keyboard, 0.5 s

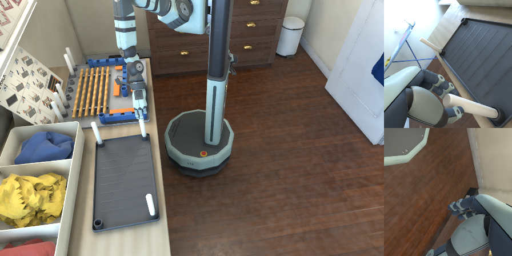R 228 1296 1733, 28 84 47, -96 25 12, 81, tips 13 -10 103, 18 89 104, 3 90 105, -11 90 102. L -227 871 871, 3 100 -1, -17 2 99, 13, tips 12 -24 104, 20 -50 105, 5 -49 106, -9 -36 47. Base. Camera 1854, 0 74 67, 100 0 0

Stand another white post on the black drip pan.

L> f19 x13
